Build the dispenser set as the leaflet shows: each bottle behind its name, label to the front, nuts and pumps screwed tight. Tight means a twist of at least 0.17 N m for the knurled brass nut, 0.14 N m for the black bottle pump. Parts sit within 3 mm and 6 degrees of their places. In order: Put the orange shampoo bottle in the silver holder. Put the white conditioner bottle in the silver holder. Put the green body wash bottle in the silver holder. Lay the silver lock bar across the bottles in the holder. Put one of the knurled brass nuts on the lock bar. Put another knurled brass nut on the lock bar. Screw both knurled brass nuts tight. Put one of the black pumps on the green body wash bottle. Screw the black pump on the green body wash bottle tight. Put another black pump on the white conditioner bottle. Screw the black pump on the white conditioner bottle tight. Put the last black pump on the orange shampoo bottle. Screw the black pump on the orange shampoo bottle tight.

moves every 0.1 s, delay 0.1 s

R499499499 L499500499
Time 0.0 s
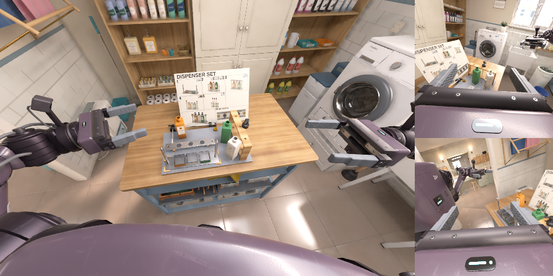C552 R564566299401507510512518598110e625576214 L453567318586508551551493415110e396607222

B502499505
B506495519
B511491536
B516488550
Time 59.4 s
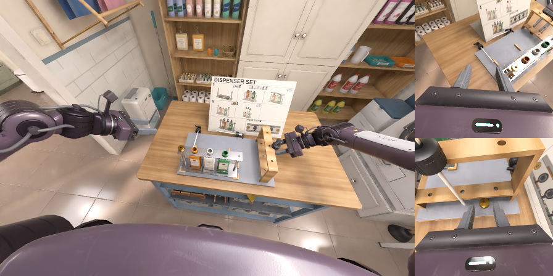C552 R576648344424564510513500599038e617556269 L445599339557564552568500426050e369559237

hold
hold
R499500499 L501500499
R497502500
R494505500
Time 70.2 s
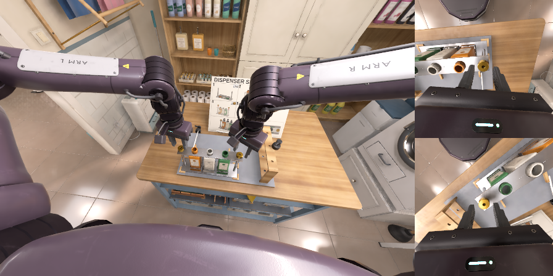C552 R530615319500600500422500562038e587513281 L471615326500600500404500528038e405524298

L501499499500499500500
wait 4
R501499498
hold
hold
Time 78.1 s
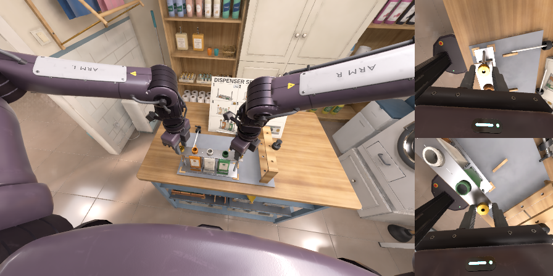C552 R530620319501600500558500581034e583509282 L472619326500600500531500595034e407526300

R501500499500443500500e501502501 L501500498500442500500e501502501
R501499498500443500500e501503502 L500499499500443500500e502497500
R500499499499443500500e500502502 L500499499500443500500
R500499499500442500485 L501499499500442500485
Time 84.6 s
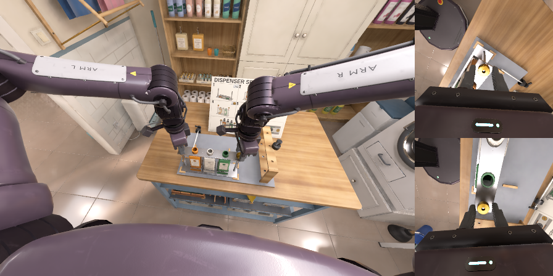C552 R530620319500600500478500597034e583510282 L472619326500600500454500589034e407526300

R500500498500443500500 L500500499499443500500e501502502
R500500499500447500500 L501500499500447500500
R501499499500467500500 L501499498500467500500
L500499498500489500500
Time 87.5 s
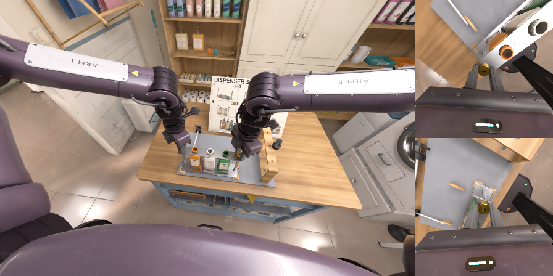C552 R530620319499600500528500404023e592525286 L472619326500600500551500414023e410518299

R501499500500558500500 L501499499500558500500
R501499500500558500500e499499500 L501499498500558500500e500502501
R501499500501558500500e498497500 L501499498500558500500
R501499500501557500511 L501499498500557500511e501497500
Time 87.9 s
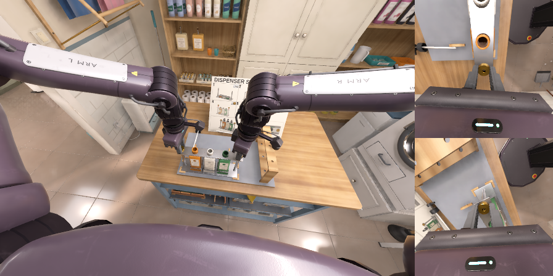C552 R530620319500600500443500418023e592525286 L472619326500600500465500406023e410518298

R501499500501558500500e498500501 L501499498500557500500
R501499500500554500500 L501498498500554500500
R501499499500533500500e499501501 L501498497500533499500
R501500498500507500500 L500499498500507500500
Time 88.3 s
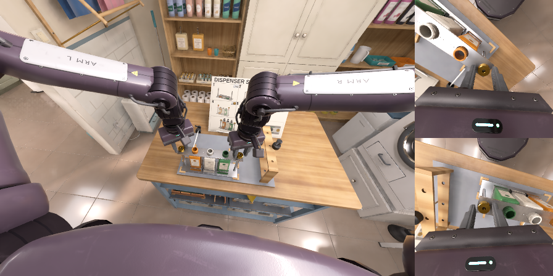C552 R530619319499600500401499485034e592525286 L472619326500600500408500461034e411516298

R500499499500477500500 L500500500500477500500
R500499499500453500500 L500500500500453500500
R500499499500444500500e493489499 L500499499500444500500
R500500498500443500500 L500499499500443500500
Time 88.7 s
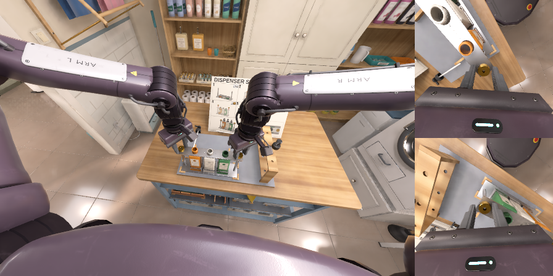C552 R530620319500600500417499444034e592524286 L472619326500600500434500425034e410518298

R500499498501442500500 L500500498500442500500e499508504
R500499498500442500500 L500500498500442500500
R500499499500442500500 L500499499500443500500
R500500500500443500500 L500499499500443500500
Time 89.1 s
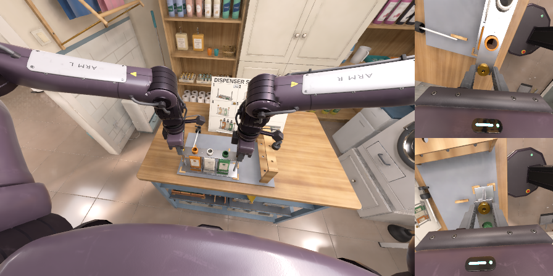C552 R530620319500600500491500400034e589519285 L472620326500600500517500401034e408522299

R500499499500443500500 L500499499500442500500e500507503
R501499498500442500500 L500500499499442500500
R501499499500443500500e491488497 L500499498500443500500
R500499499500443500500 L501499498500443500500e502501501
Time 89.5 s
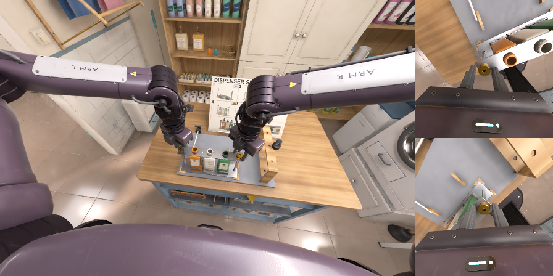C552 R530620319500600500572500431034e587515284 L472620326500600500587500451034e407526300

R500499499500442500500 L500499499500442500500e504495500
R501499499500443500500e496495499 L500499499500443501500
R501500498500443500500e501503502 L501500498500443500500e502502503
R500500499500443500500 L501500499500442500500e502499501
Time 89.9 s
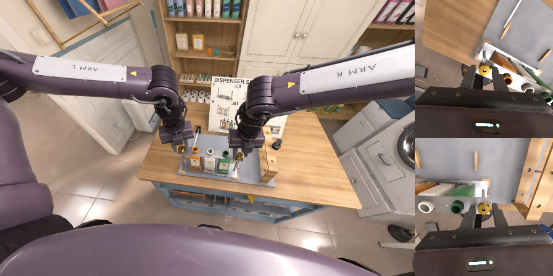C552 R530619319501600500599499512034e583510282 L472619326500600500593500536034e407526300

R500499499500443500500e499501501 L500499499500443500500
R500499498499442500500 L500499499500443500500e501504502
R501500498499442500500e500502501 L500499499499443500500e503498501
R500499499500443500500e503505502 L501499499500443500500
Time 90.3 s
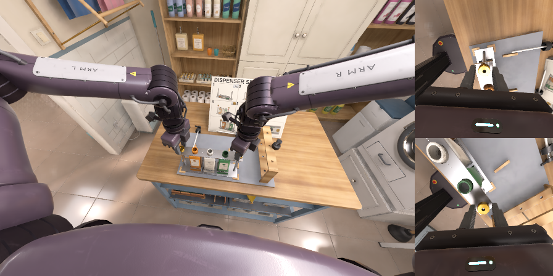C552 R530620319501600500553500585034e582509282 L472619326500600500530500595034e406527300

R501500499500443500500e501503502 L501499498500442500500
R501500499500443500500e500501501 L501500498499442500500e502499501
R500499499500443500500e498500501 L500499499500443500500e503496500
R500499499500442500485 L500499499500443500485
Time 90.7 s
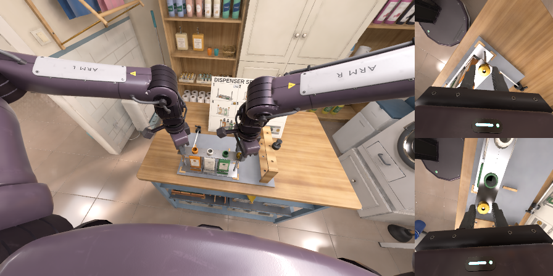C552 R530620319500600500468500595034e583510282 L472619326500600500445500583034e406526300

R500499499499442500500 L500499498500443500500e499509503
R500499499499447500500 L500500499500447500500
R500499499500468500500 L500500499500467500500
R500499499500489500500 L500499499500488500500
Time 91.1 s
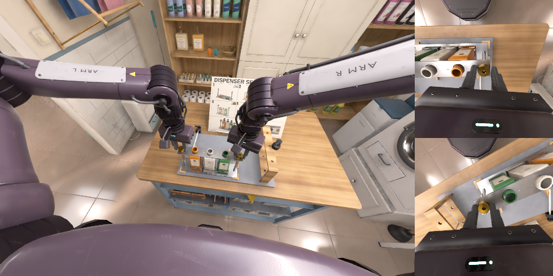C552 R530620319500600500409500542024e580506281 L472620326500600500402500518023e406529301

hold
R500499499501500500494
L500499499500501500495
hold
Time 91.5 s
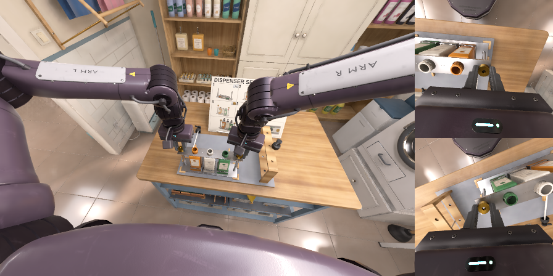C552 R530620319500600500407500538024e580506280 L472619326500600500401500513023e405530301

hold
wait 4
R500499499500525500500 L500499499500524500500e504493500
R500499499500550500500 L500499499500549500500
R500499499500557501500 L500499499500557500500
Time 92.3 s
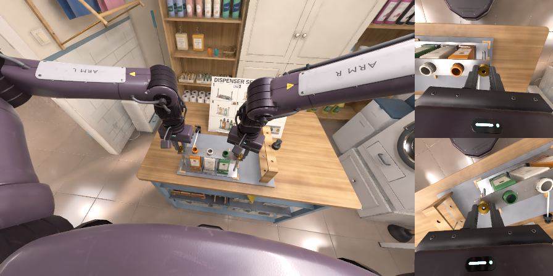C552 R530620319501600500415500552024e581507281 L472620326500600500404500529023e406528301

R500499500501557501500 L501499499500557500500e505490499
R499499500501557500500e507512505 L501499499501557500500
R499499500501557500500 L501499499501558500500
R499499500501557500500 L501499498500558500500
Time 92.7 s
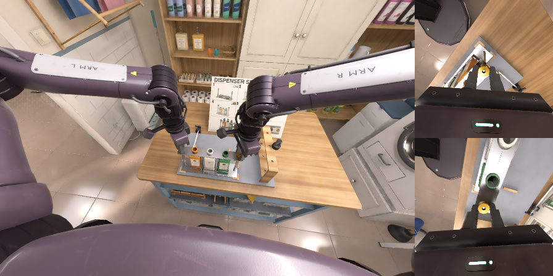C552 R530620319501600500486500599024e585512283 L472620326500600500461500592023e407524300

R499499500501558501500 L501499498500557500500e505492499
R499499501501558501500e506512503 L501499498500558500500
R499499501501557500500 L501499498500558500500
R500499501501557500500 L501499498500558499500e505491498
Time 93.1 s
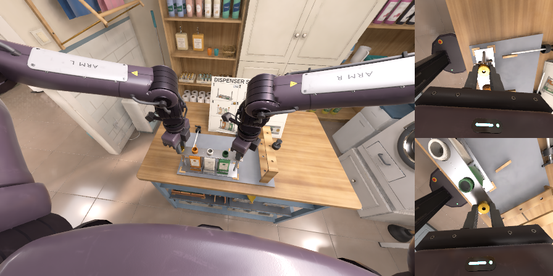C552 R530619318500600499568501573024e588518285 L472619326499600500547501588023e409520299

R500499501502557500500 L501499497500557499500e502498500
R500499501502558499500 L501499497500557500500
R500499501501558499500 L501498497500558500500
R501499501501557500500e501505502 L500498497500558500500e499502501
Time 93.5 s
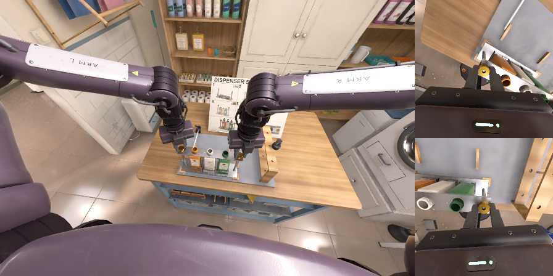C552 R530620318500600499600500494024e591523286 L472619326499600500598501519023e410518299

R501499501501557500500e498497500 L500498497500557500500
R501499501501558499500 L500498497500557500500e500501501
R501499501501558499500e498500501 L500498497500557500500e498504501
R501499501501557499500e499498500 L500498497500557500500
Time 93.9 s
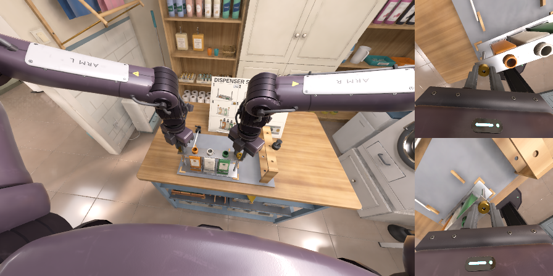C552 R530620318499600499558500419024e592525286 L472620326500600500576501436023e410518299

R502499501501557499500e499501501 L500498498500558500500e501499500
R502499500501558499500e498499501 L499498498500558500500
R502499500501558499500 L499498498500557500500e501499500
R502499500501558499500e499499501 L499498498500557500500e499505502
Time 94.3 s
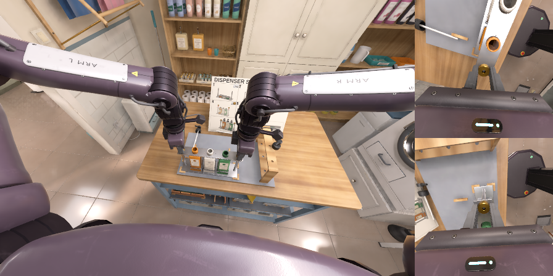C552 R530620319499600499474499404024e592525286 L472620326500600500498500400023e410518298

R501498500501557500510e498498500 L499498498500557500511
R501498499501557499500 L499498499501558500500
R501498499501554499500e501508503 L500498499501554500500
R501498499500533500500 L500498499500533500500
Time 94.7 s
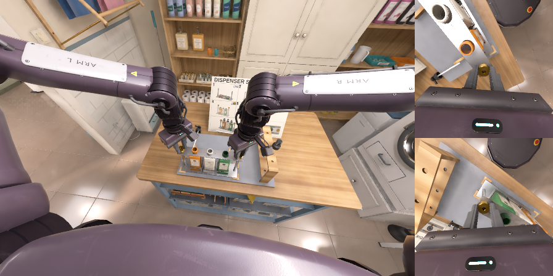C552 R530620319500600500409500459024e592526286 L472620326501600500421500438023e410517298

R501498499500507500500 L500499498500507500500
R500500499500477500500 L500500499500478500500
R500500499500453500500e495491499 L500500499500456501500
R500500499500444500500 L500500499500447501500
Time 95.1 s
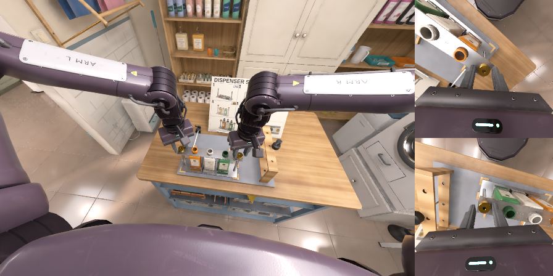C552 R530619319500600500404500472034e592527287 L472619326501600500413501450034e410517298

R500499498500443500500 L500499499500447500500
R500499498500443500500e493488498 L500499498500447500500
R500499499500442500500 L500499498500446500500
R500499499500442500500 L500499499500446500500e499507503
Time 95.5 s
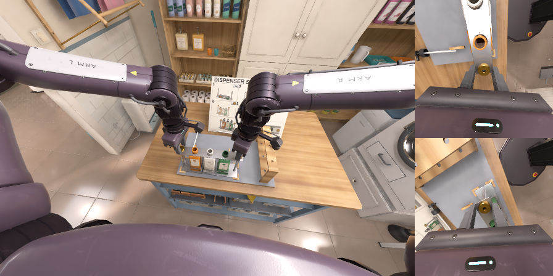C552 R530619319500600500460500408034e590521285 L472619326500600500477500403034e408521299

R500499499500443500500 L500500499500446500500
R501500498500443500500e492488498 L500500499500446500500
R501500498500443500500 L500499499500446500500
R500499499500442500500e491487497 L500499499500447500500
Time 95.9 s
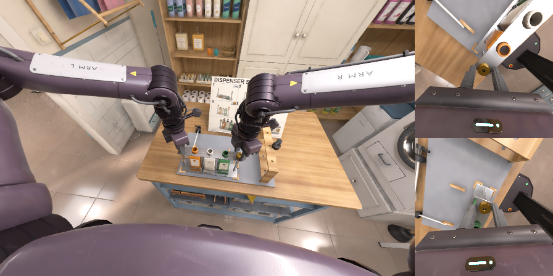C552 R530620319500600499546499411034e587516284 L472619326500600500557500418034e407525300

R500499499500442500500 L500500498500447500500e502503502
R500499499500443500500 L500499498500446501500e505496501
R501499499500444500500e496496499 L501498499500447501500
R501499499500443500500 L501499499500447500500e501504502
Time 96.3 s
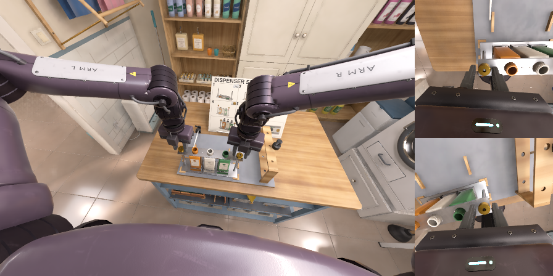C552 R530619319500600500598500481034e583510282 L472619326500600500599500487034e407526300

R501499499500443501500e500501501 L501500499500446500500e502498501
R500499499500443500500 L500500499500446500500e503497501
R501500498500443500500e500503502 L500499498500446500500
R500500498500442500500e501504502 L500499498500446500500e501501501
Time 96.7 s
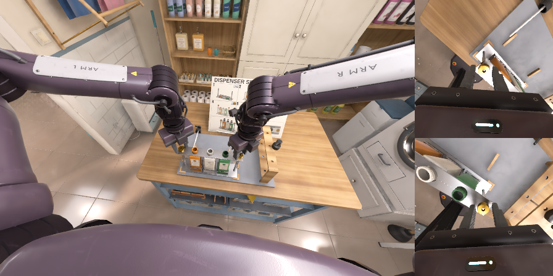C552 R530620319500600500577500563034e582509282 L472620326500600500576500564034e407526300

R500500499499442500500e501504502 L500499499500447500500e503497500
R500499499500443500500 L501499499500447500500
R501499498500443500500e500501501 L501500498499446500485e500506503
R501499499500443500500 L500499499499446500500e503497501
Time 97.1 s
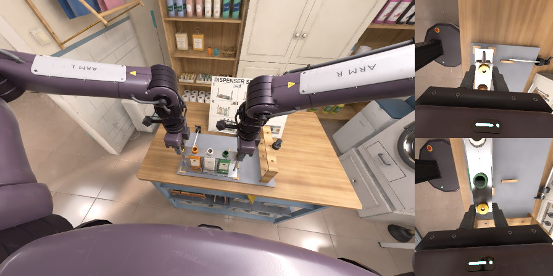C552 R530619319500600500499500600034e583509282 L472619326500600500504500600034e406526300

R500500499500443500485e499502502 L500499499500450500500
R500499498500442500500 L501499499500470500500
R501499499500446500500 L501500498500490500500
R501499499500468500500
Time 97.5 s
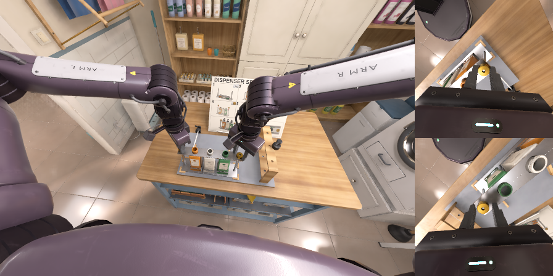C552 R530619319500600500422500562034e583509281 L472619326500600500440501580024e406526300

R500499499500490500500 L500500498500500500494
hold
R500499500500500500495
hold
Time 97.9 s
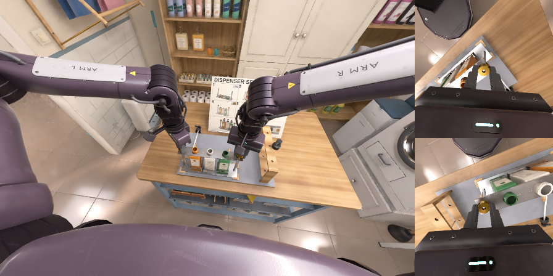C552 R530619319500600500407500537023e581507281 L472619326500600500439500579024e406526300

hold
R500499499501524500500 L501500498500525500500e505493500
R500499499501547500500 L501500498500550500500
R500499499500553500500 L501500498500557500500
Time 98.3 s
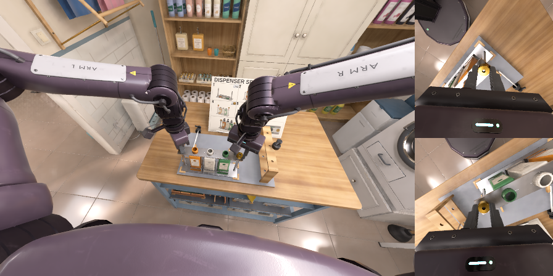C552 R530619319500600500419500559023e582508281 L472619326500600500462500593024e407525300

R500499500500554500500 L501499498500558500500e506492500
R499499500501554500500 L501499498500558500500
R499499500501555500500 L501499498500558500500e506490499
R499499500501555501500 L501499498500558500500
